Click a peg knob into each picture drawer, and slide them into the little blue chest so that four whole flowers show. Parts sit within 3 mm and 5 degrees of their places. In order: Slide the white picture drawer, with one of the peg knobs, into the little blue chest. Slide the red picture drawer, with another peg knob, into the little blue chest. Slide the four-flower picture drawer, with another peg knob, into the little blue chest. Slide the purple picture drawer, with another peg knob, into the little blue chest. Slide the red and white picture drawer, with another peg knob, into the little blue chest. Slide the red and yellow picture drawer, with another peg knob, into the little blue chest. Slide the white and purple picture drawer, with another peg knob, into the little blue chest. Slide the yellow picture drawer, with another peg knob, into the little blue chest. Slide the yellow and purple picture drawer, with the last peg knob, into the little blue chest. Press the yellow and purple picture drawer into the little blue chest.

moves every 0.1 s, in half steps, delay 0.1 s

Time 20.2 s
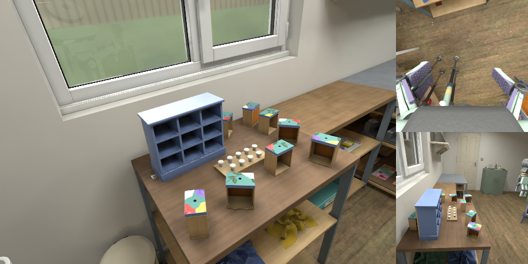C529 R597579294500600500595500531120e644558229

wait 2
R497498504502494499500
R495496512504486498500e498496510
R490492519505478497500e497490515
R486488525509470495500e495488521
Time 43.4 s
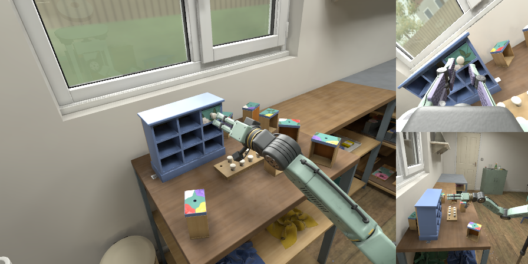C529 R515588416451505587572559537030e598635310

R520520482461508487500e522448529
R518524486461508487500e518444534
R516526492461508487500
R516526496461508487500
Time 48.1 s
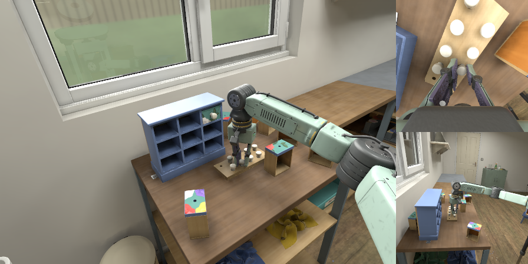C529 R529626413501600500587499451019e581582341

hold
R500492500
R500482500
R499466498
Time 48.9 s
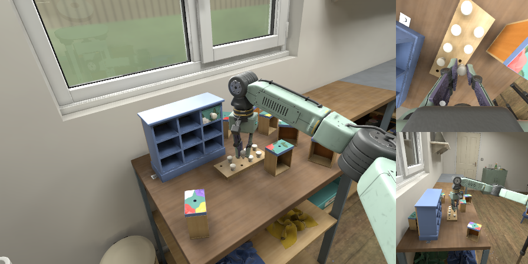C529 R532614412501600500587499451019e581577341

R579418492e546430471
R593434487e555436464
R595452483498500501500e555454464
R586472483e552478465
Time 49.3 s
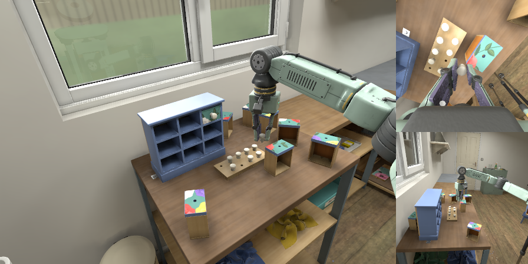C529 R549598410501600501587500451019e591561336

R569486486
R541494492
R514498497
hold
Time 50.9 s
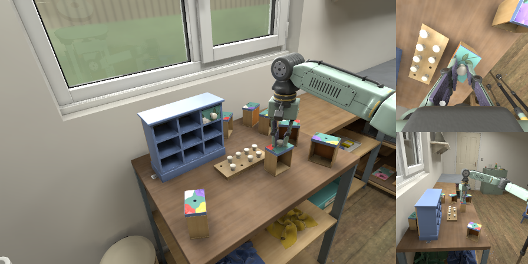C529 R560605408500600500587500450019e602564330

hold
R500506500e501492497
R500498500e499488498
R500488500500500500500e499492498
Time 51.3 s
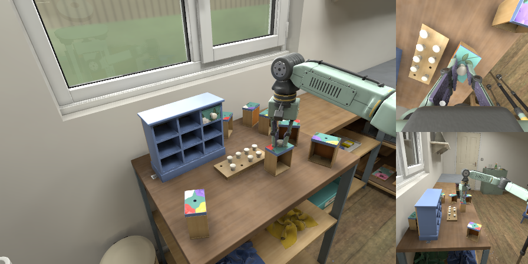C529 R560605408500600500587500450019e602564330

R500478500
R500472500
R500474500
R500484500
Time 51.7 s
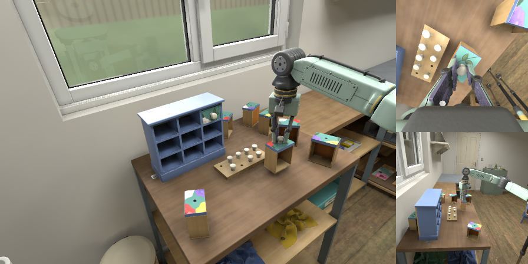C529 R560601408500600500587500450019e601561330

hold
hold
hold
R496498497503494494500
R491496496506488490500
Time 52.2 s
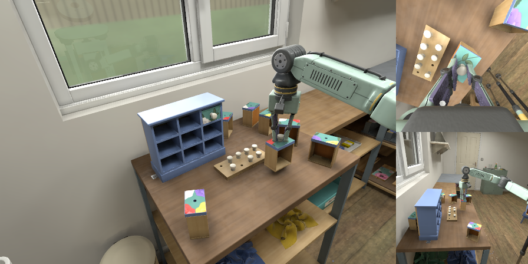C529 R560600408500600500587500450019e601561330

R487494493510480485500
R485492492511476483500
R482492492512474480500
R479492491513472477500e499476494
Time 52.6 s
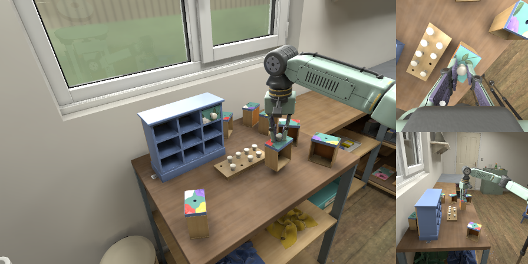C529 R558599407510599507592494461019e601559329

R476492490515470476500e499474494
R475490486514472479500e501476493
R473490487514472479500
R472490486513472477500
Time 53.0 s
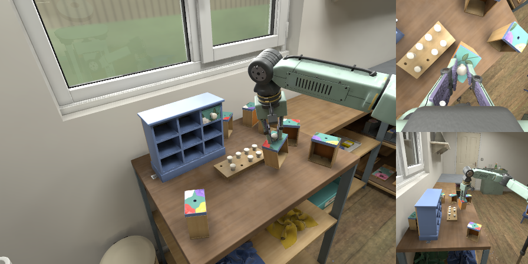C529 R553597405523595520596481480019e601554328

R467488486515470476500
R467490486515470476500
R467490486515470476500
R466490484513470477500e490472494
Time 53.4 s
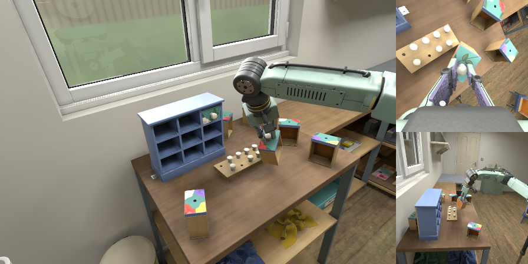C529 R547595402533588536594466497019e600550327

R464490483513472477500
R464490483515472476500
R464490483515472476500
R464490483513470477500
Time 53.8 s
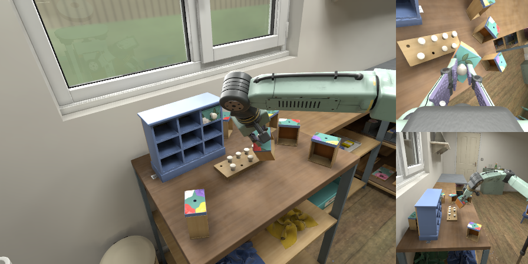C529 R540593398538577551586450512019e598545326

R462492484513470477500e490502507
R462492484515472476500e490510512
R461494482515472476500
R461494482515472476500
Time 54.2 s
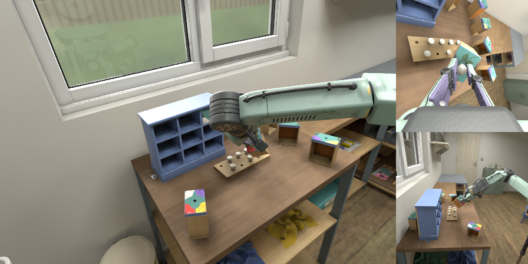C529 R532592395537565567572435523019e595544328

R461492482515472476500e489504508
R461494482515470476500e490512510
R461496482515470476500
R461494482516470475500
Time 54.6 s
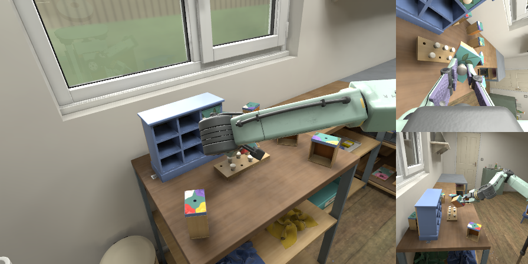C529 R524590391532551580555422529019e593544329

R461494482515472476500e487506509
R462498484515472476500e492514511
R460498485515472476500e490512510
R460496485516472475500e490514510
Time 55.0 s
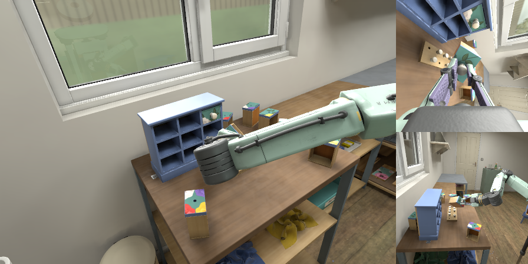C529 R516589388522538590534411529019e590545330

R459496483515472476500e493510508
R462500484515470476500e496510505
R462498484515472476500e501514506
R462498484516472475500e502524508
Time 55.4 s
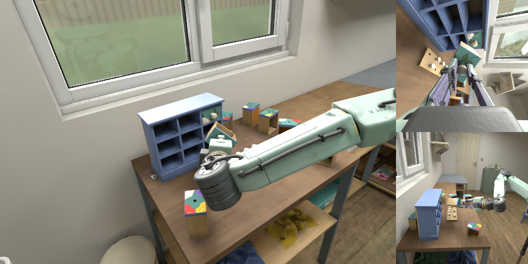C529 R508589385508525597512404524019e588546332

R460498485516472475500e508520507
R464498488516470478500e512522501
R464498488515470476500e515520499
R465498489517472477500e510504497
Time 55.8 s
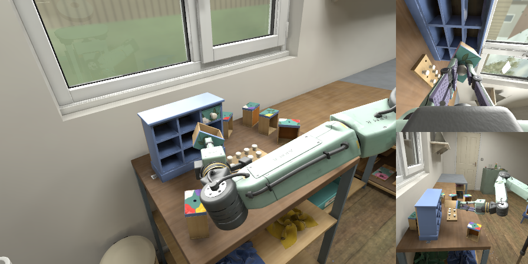C529 R499588381489513599489401512019e590552333

R465498489517472477500e516510496
R468496490517472477500e521508493
R469496494515472476500e526504489
R469496496515472476500e526506489
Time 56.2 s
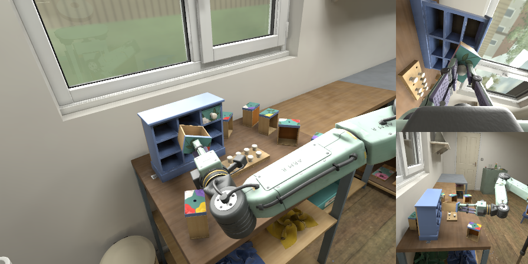C529 R492588379473505596474404498019e592553333

R472496499516472478500e526504486
R476494502515474481500e521494484
R479494502512478484500e520500487
R483494502510484488500e519516492
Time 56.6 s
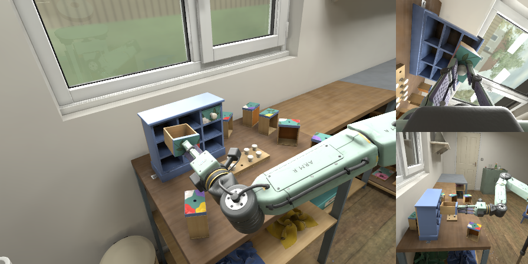C529 R486587379456501590460410481019e597553330

R491496500505490493500e513518495
R498498501
hold
hold
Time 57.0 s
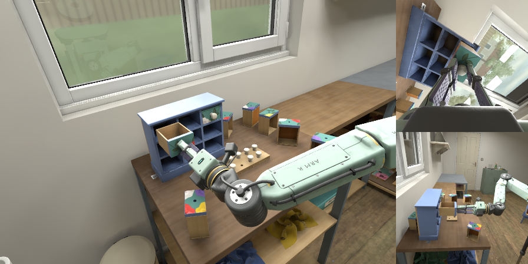C529 R484586379449500586457414475019e600555329

R498500505501500502500
R494500510
R491500514
R491500516
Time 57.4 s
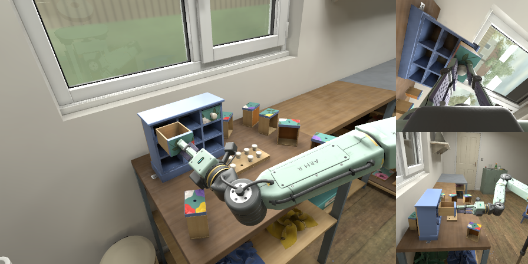C529 R483586380449500586457413474019e600556329

R491500516
R491500516
R494500510
hold
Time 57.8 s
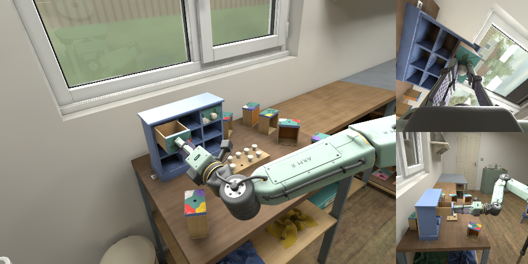C529 R481586384449500586457413474019e598557331

hold
R491500516
R480500535
R469502553e469504519
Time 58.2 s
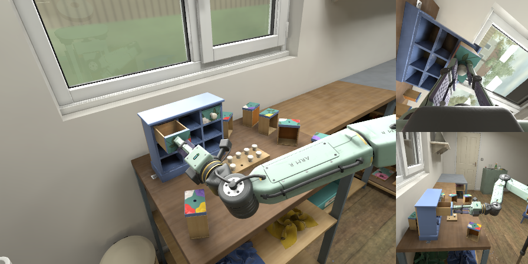C529 R481586385449500586457413474019e597557331

R466502559e467504520
R466502559e463504520
R468502555498500501500
R475502543
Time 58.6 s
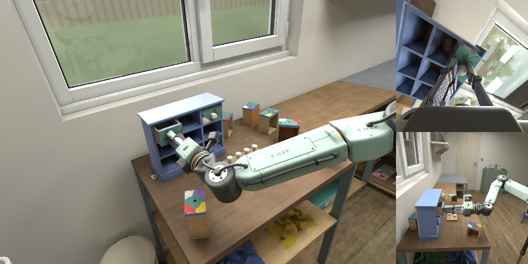C529 R474586397449499586457413474019e590558335

R481502533
R487502523
R491502516
R496502509
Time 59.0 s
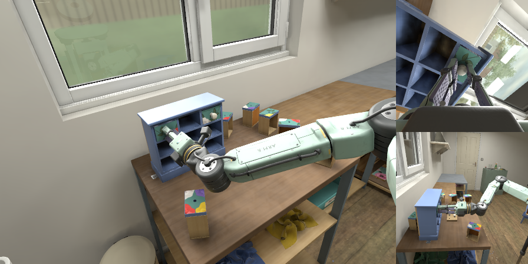C529 R469586404449500586457413474019e586559337

R498502508
hold
hold
R498502508500500500514
R498502508500500500511
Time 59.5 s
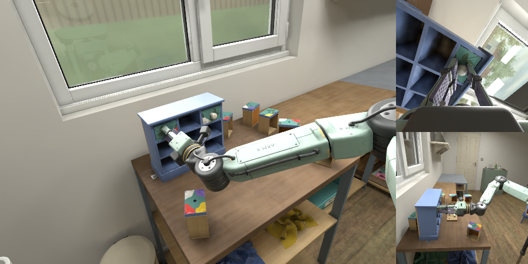C529 R469586404448500586458413474019e586560338

hold
hold
hold
hold
R506498490
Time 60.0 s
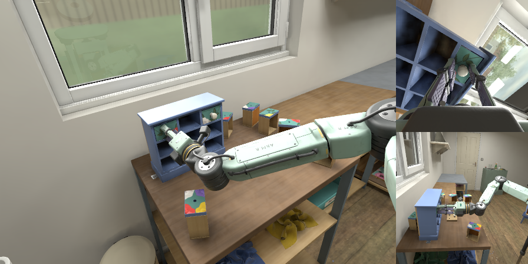C529 R469587405448500586457413474030e586560338

R515498476
R522498461
R529500453498500501500e527486483
R534504457492502498500e525472480
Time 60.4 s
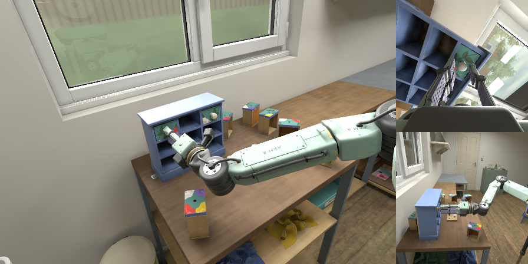C529 R472587399448500586458413474030e589559336

R536510469483504493500e528462476
R539514479476504488500e531464472
R538518486469504485500e537472471
R542520493465504485500e537482471
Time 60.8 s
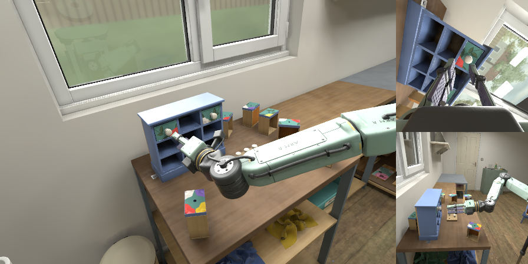C529 R480589393451514586452413487030e595553331

R540522499463504486500e528488476
R541526505464506483500e526494481
R541526510464506483500e520500487
R543528513462506484500e518506491
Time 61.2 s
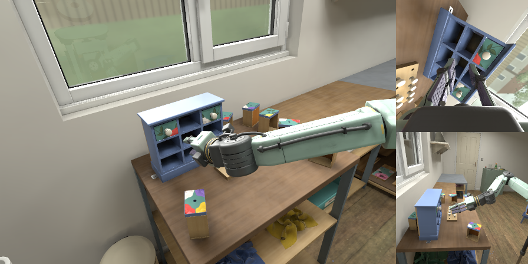C529 R490594394458544579442420513030e602551326

R545530517462506484500e512504493
R546530518462504484500e506510499
R543530518464504483500e497506504
R542532519464506483500
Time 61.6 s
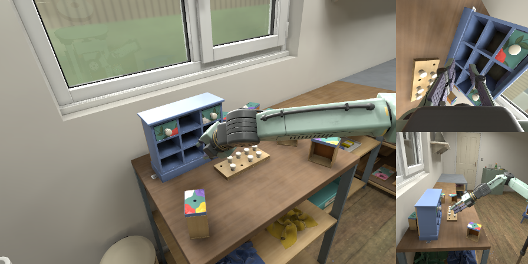C529 R498599397465565568435431533030e604552325

R543530520462506484500
R543530520462506484500
R541530521464506483500
R538530520464506483500
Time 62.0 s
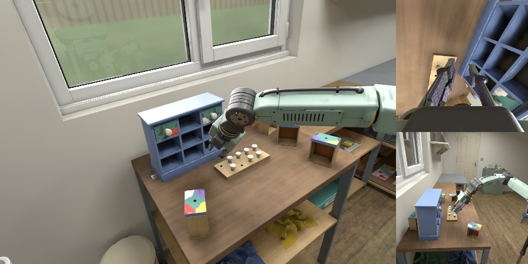C529 R507606401477584549430451551030e601552327

R538528520464506483500
R537526519464506483500e456508528
R534524516465504485500e452506528
R528522514465504485500
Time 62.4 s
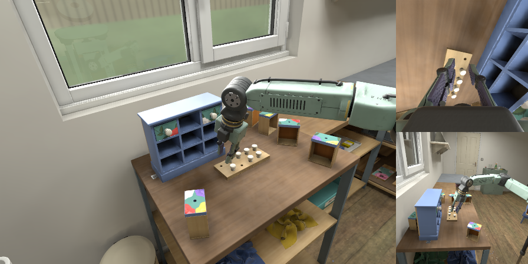C529 R514611405488596526428474564030e593554332

R525518514467506486500
R521514509473504487500
R516510505478504489500
R508506502
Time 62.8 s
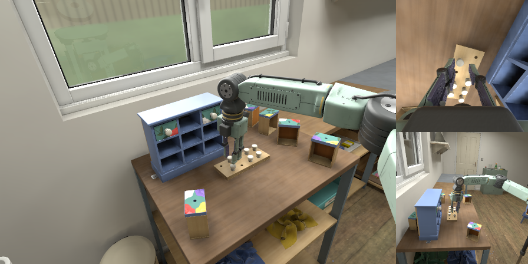C529 R520615407498600504428496569030e583556338

hold
R501500502
R500500500500500500500
hold
R500502500
R501512502
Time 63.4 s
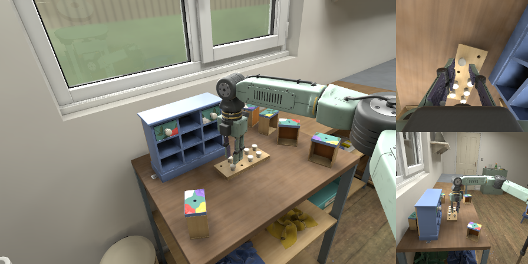C529 R520616407500600500429500570030e580557339

R501526502
R500538500499498498500e501512502
R499540498e501512502
R499534498500500500500e503510501
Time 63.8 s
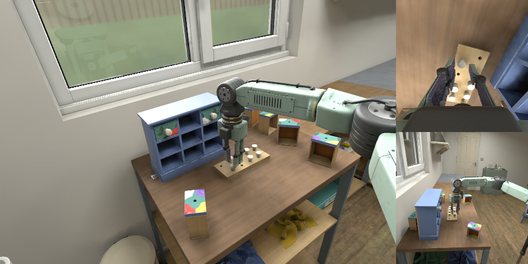C529 R520621408500600500428500570030e580560340

R500528500
R503518501
R500510500
hold
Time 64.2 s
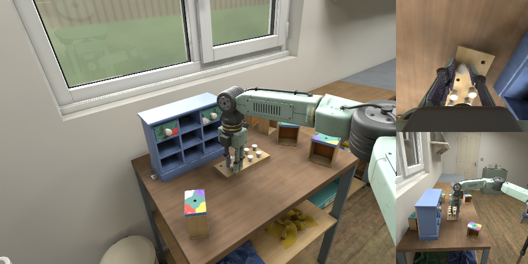C529 R520626407500600500428500570030e580562340

hold
R500500500500500500470
hold
hold
